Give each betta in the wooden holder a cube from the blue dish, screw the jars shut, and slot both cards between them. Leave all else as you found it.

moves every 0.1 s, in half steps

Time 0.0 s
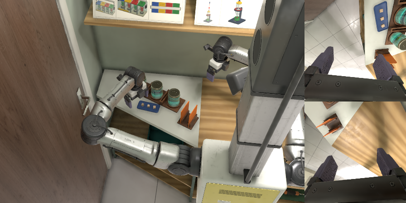C552 R576802531499600500571501570094e643765485 L476820504500600500574500567094e438775432

hold
R500506500 L500506500
R500518500e500518500 L500518500e500518500
R500536500e500536500 L500536500e500536500
R501550499e501546501 L500548500e500548500
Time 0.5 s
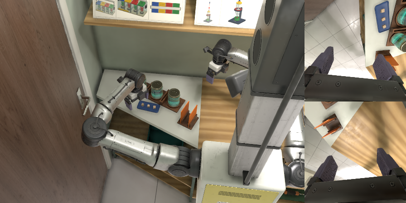C552 R576808531499600500571501570094e643769485 L476826504500600500574500567094e438778432

R501552499e501546501 L500552500e499548501
R500546500e501544501 L500546500e500544500
R499542501e500542500 L500542500e500542500
R499540501e500542500 L500540500e500540500
R500532500e499538499 L500534500e501536499
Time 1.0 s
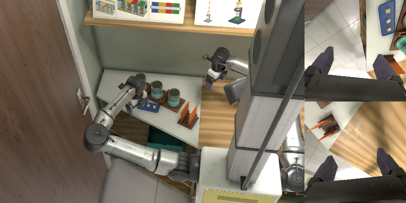C552 R576820531499600500571501570094e643781485 L476838504500600500574500567094e438790432

R500516500e497524497 L500516500e501524499
L500502500
hold
hold
hold
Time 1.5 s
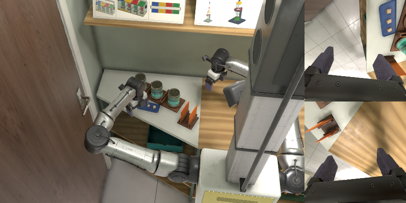C552 R576821531499600500571501570094e643784485 L476839504500600500574500567094e438793432

hold
B500500504
B500500511
B500500521
B500500531
B500500541
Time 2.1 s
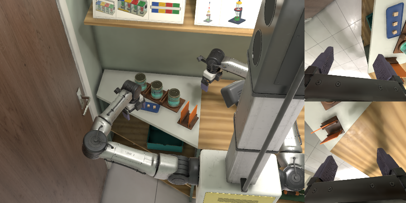C552 R568821531499600500567501574094e638784488 L470839498500600500570500571094e436793423

B500500549
B500500557
B500500564
B500500570
B500500575
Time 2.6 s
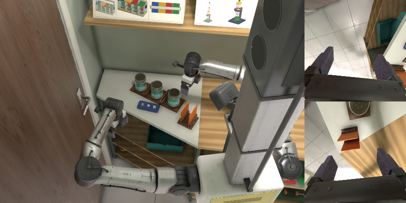C552 R539821524499600500549501587094e616784498 L450839471500600501553499585094e433794391

B500500578
B500500581
B500500582
B500500582
B500500582
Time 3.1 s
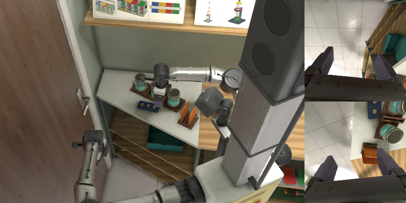C552 R503821506499600499521501598094e584784503 L434839429500600501526499597094e441794347

B500500579
B500500575
B500500571
B500500566
B500500559
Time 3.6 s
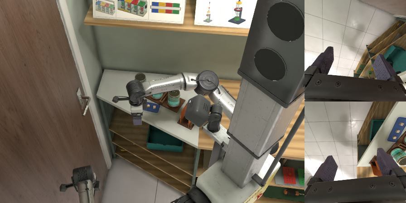C552 R476821480499600499494501600094e555784500 L431839387500600501499499600094e460794310

B500500551
R501500501 B500500542
B500500533
B500500524
B500500515
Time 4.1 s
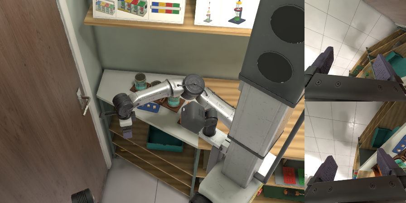C552 R465821463499600499479501598094e540784495 L434839365500600500484500599094e474794293

B501498506
B506490500
B514478499
B522465500
B527456500
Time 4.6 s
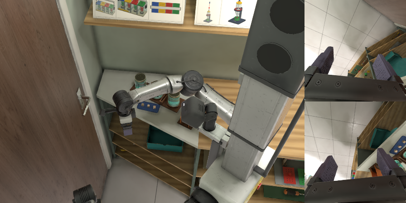C552 R465821471499600499479501598094e540784504 L435839372500600500483500599094e476794302

B529453499
B527456500
B523464500
B515476500
B506490500
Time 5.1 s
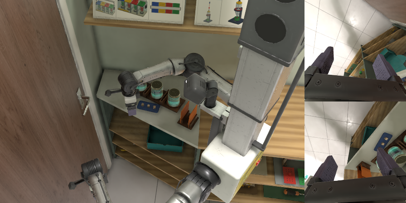C552 R468821497499600499479501598094e544784528 L438839399500600500483499599094e479793326

hold
hold
hold
hold
hold
